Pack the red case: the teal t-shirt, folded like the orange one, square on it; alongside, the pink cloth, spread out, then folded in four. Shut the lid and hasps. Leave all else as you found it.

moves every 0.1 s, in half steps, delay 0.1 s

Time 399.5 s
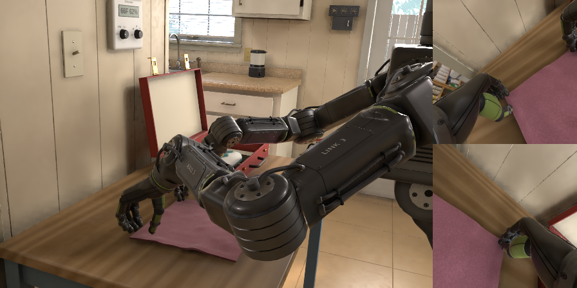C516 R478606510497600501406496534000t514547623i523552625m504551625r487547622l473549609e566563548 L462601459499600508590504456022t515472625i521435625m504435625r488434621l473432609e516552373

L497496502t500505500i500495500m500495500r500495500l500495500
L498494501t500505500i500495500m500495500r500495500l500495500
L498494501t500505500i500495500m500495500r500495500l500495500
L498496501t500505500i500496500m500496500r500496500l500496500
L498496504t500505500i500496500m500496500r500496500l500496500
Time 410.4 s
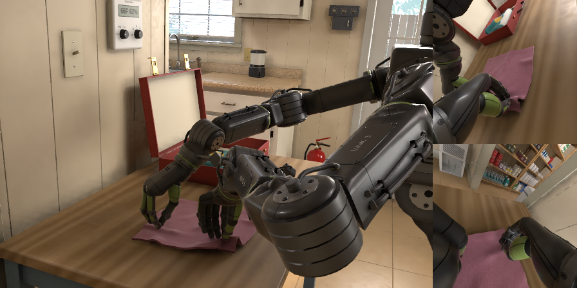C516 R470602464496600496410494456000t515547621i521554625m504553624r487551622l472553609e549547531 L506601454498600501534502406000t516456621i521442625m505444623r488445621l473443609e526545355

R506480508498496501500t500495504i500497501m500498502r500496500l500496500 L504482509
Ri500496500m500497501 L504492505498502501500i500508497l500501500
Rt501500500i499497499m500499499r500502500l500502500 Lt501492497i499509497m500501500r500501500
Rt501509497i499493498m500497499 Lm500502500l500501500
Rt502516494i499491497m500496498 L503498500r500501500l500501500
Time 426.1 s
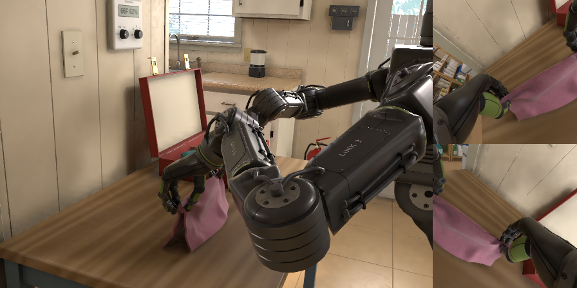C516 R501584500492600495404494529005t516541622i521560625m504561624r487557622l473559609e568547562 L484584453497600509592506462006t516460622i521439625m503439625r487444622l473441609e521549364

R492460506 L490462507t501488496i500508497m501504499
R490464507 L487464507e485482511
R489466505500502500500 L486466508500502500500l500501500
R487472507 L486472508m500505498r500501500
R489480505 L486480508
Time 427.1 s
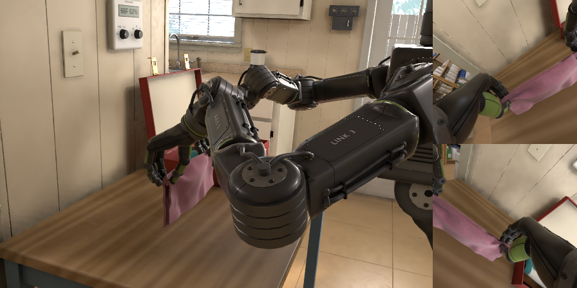C516 R493571503489599497406491532005t516541622i521560625m504561624r487557622l473559609e564541561 L475571457494599510591509460006t517460623i521439625m504439625r487445622l473442609e516545368

R483496510503502508500e497494500 L480494510503502508500
R481496508502502506500e496490501 L481496508502500506500
R483494510502502506500i499492498e497496500 L481496511502500506500
R483496510 L481496511502502506500
R484496509501500504500m500496499r500499500 L481496508502502506500
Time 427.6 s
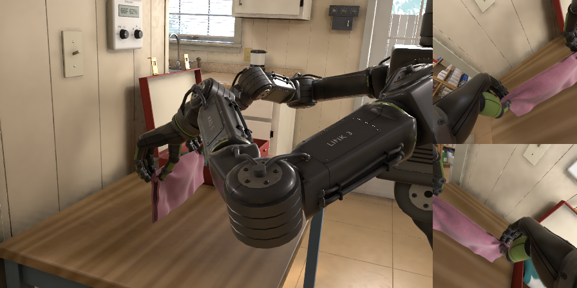C516 R488570506483599499407485532005t516541622i521560625m504561624r487557622l473559609e564540561 L469571459489599513590515460006t517460623i521439625m504439625r487445622l473442609e515546370

R484498509502500506500 L483498507502500506500
R486498508 L486498508501500504500
R487498507501500504500l500499500 L487498507502500503500
R490496507 L489498505502500503500
R496498505501502502500 L495498504
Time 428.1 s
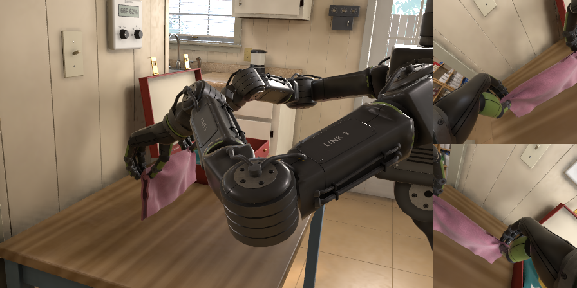C516 R482570508480598501407481532005t516541622i520560625m504561625r487556622l473558609e563540560 L464570461485598514589520459006t517460623i521439625m504439625r487445622l473442609e514547372

hold
hold
hold
hold
R503498500
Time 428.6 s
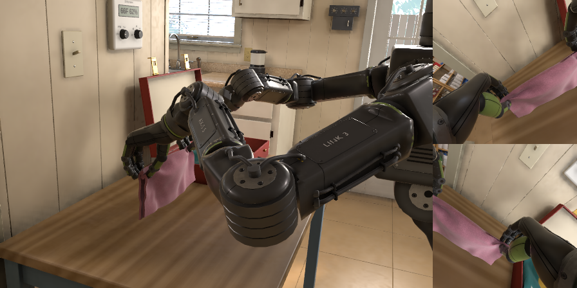C516 R482570508479598501408480533005t516541622i520560625m504561625r487556622l473558609e563540560 L463570462484598515589520459006t517460623i521439625m504439625r487445622l473442609e514547373

hold
hold
hold
hold
hold
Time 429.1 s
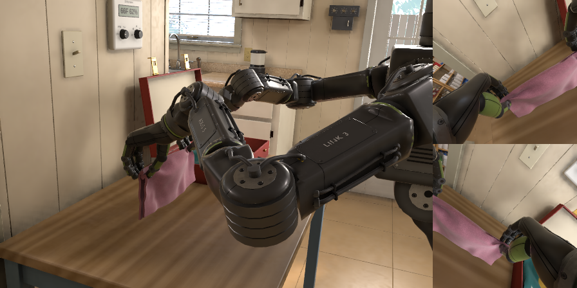C516 R481570508479598501408480533005t516541622i520560625m504561625r487556622l473558609e563540560 L463570462484598515589520459006t517460623i521439625m504439625r487445622l473442609e514547373

hold
R507504500500500503500 L507502500500502503500
R510508497502500506500 L510508500502502506500
R512514496503500508500 L512512499503500508500
R513516498503500508500 L515514497503500508500
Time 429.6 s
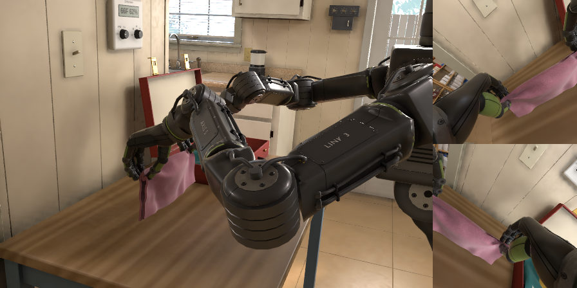C516 R482571508477597502408478533005t516541622i520560625m504561625r487556622l473558609e563541560 L463572462483597515588522459006t517460623i521439625m504439625r487445622l473442609e515548372

R515518497503500508500 L516518495503500508500
R516520495504500509500 L516520495503500510500
R520522493503498510500i500492497 L519520496504500512500
R523522494504498512500 L523520494504500512500
R524524492504500512500e511516502 L523522494504500509500
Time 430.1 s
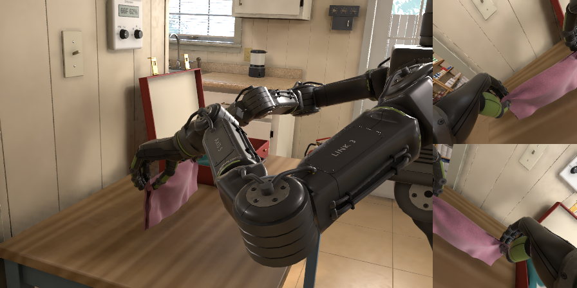C516 R485577506469595505410469531004t516541622i521560625m504561625r487556622l473558609e566546561 L467577460474595518586531460006t517459622i521438625m504439625r487445622l473442609e519551367

R524524492504500509500t501510497 L524524492504500509500
R524526492503500508500 L526526491504502509500
R526526491504500509500 L527528490503502510500
R529528492504500509500i500491497m501495498r500499500 L529526492503500510500
R530526491503500510500t501510496 L530526491504500509500
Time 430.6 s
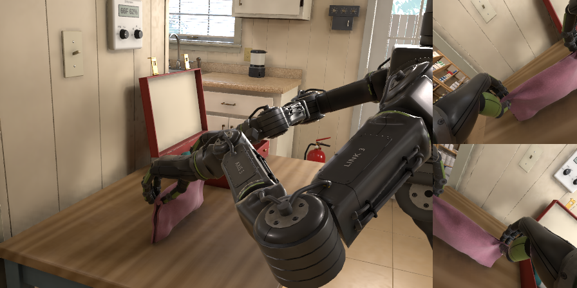C516 R491584504460591508413460530004t516542622i521560625m504561625r487556622l473558609e570552561 L472584458466591522582541460005t517459622i521438625m504439626r487445622l473442609e526555362

R530526491503500510500 L530526491504500509500e523508484
R529526489504500509500l500499500 L529526489504500509500
R529526489503500508500 L527524490503500508500
R529526489502500506500 L529526492503500508500
R529524492502500506500e508516494 L529524492503500508500
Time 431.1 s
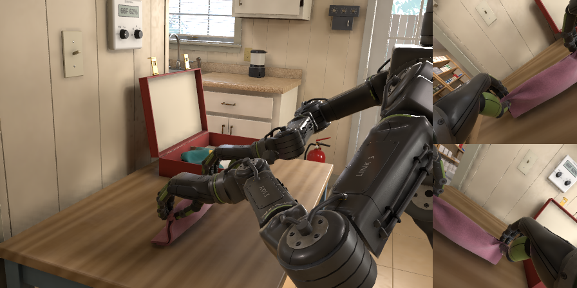C516 R498592501452587511417451528004t516542622i522560625m504561625r487555622l473557609e574559560 L480592455458587525579549462005t517459622i521438625m504439626r487445622l473442609e533558357

R527522490503500508500e505514494 L529522492502500506500
R527520490503500508500 L527520490502500506500
R527518490502500506500 L527518490502500506500
R526514491502500503500 L526514491502500506500
R524512492502500503500 L524512492
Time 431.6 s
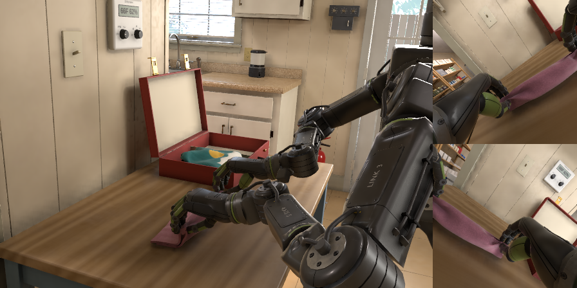C516 R505598498447584513421446527003t516542622i522560625m504561625r487555622l473557609e577564558 L486598452453584527576554464005t517459622i521438625m504439626r487445622l473442609e539561354

R523510494 L524510492501500504500
R523510494500500503500 L521508492
R518508494501500504500 L518506494501500502500
R516506495 L515504497501500502500
L510502497
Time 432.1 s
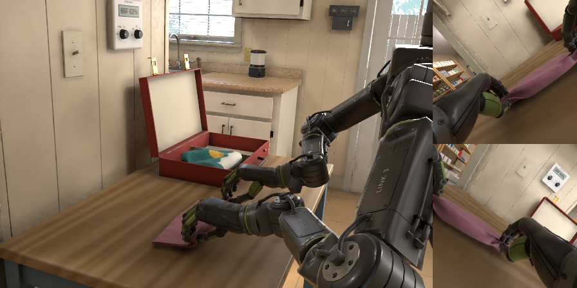C516 R511601496445582514422443526003t516542622i522560625m504561625r487555622l473557609e579567557 L492601450450582528574557464005t517459622i521438625m504439626r487445622l473442609e543562352

hold
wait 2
L501498502
R501498502 Lt500488496i499511497
R501496502t500505498i499494498m500496498r500501500l500502500 L501496502t500493498i500508498m500504498r500498500l499499500
Rt499494501i499501500m500501500r500507500l500507500 Lt499505501i500502499m500499499r500493500l499493500
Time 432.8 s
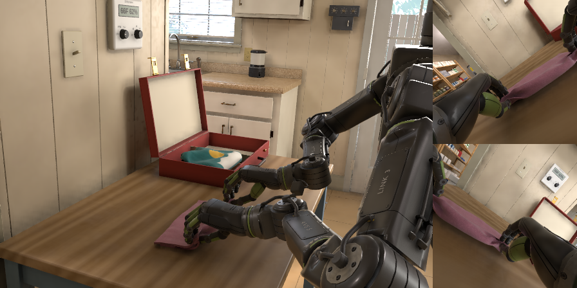C516 R511602496444582514422443526003t516542622i522560625m504561625r487555622l473557609e579568557 L493602450450582528574557464005t517458622i521438626m504439626r487444622l473442609e544562352

R502496503t499487502i499505500m500504500r500509500 L500494500t498512502i500498500m500497500r500491500l500493500
R502496503t499486502i500506500m500505500r500509500l500509500e494494502 L500494500t498513502i500497500m501496500r500492500l500493500
R501494502t500487501i500508500m500507500r500508500l500509500 L501494502t499515501i500492500m501493500r500492500l500492500
R503494500 L503494500t500507500i500495500m500496500r500496500l500494500
R503494500t500494500i500506500m500506500r500506500l500507500 L504492499t500507500i500494500m500494500r500493500l500492500
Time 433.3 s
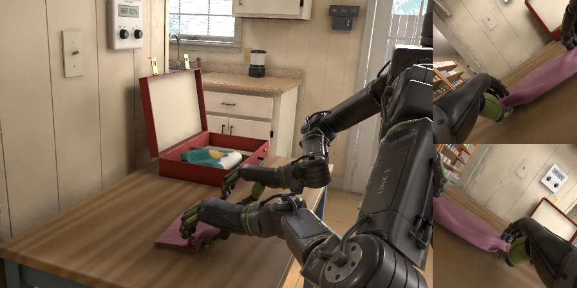C516 R511601496444582514422443526026t515526624i521567625m504567625r487567622l473569609e579567557 L492601450450582528574557464027t515475625i521433626m504432625r487433622l472431610e544562352

R506494501t500495500i500505500m500505500r500505500l500506500 L506492498t500503500i500496500
R513492498t500496500i500504500m500505500r500505500l500505500 L512492496t500504500i500495500m500495500r500494500l500495500
R522490496t500495500i500505500m500505500r500505500l500505500 L518490494t500504500i500496500m500496500r500496500l500496500
R526488496 L523488491t500504500i500496500m500496500r500496500l500496500
R524486495t500496500i500504500m500504500r500504500l500504500 L522486489t500505500i500496500m500496500r500496500l500496500
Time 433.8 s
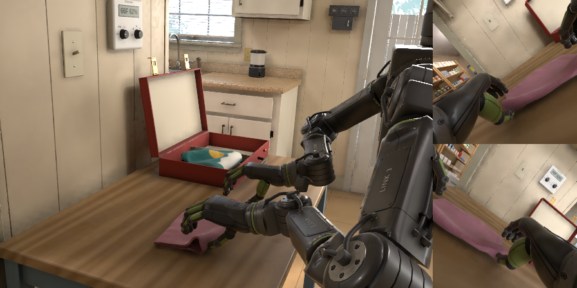C516 R514599495444582514422443526041t515519624i521575625m504575625r487575622l473578610e579567557 L495599448450582528574557464040t515481624i521426626m504425626r487425622l473423610e544560350

R518484497499500498500 L516484491499500498500
R512482499498500494500t500497500i500503500m500503500r500503500l500503500 L509482496498500494500t500503500i500497500m500497500r500497500l500497500
R507480503496500491500 L503478498496500491500
R502476503495500486500t500497500i500503500m500502500r500503500l500502500e489484505 L502476499493500487500t500503500i500497500m500497500r500497500l500497500
R502470503494500485500e486480505 L502472499494500485500
